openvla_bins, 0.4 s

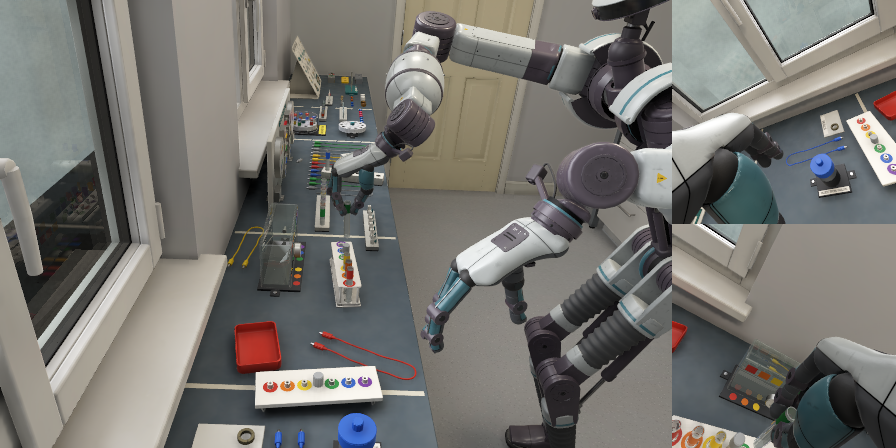R 31 -42 1276, -9 87 49, -98 -15 9, 4, tips 21 45 153, 34 69 155, 8 70 154. L 199 140 741, -4 88 47, 94 -13 32, 119, tips 22 14 152, 30 -130 154, 6 -130 154. Base. Camera 777, 4 -88 -48

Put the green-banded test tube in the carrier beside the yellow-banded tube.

127 139 133 125 128 134 0 128 128 128 128 128 128 128 128 128 128 128 128 128 128 128 255 128 128 128 128 128 128 128 128 128 128 128 128
